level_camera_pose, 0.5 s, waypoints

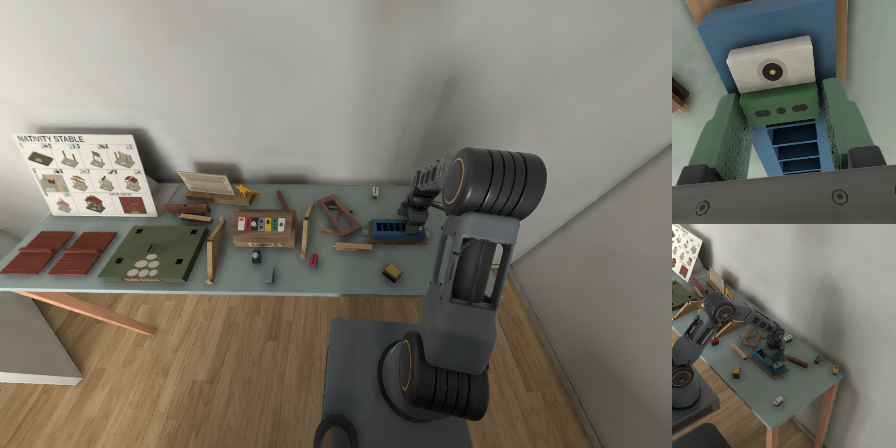R 261 629 484, 0 100 -1, -2 -1 -100, 51. Base. Head 4 52. Camera 690, 0 79 61, 100 0 0
R565657371500600499498499400051 B500500500 E500500

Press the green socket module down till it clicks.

R565653371500600499498499400050
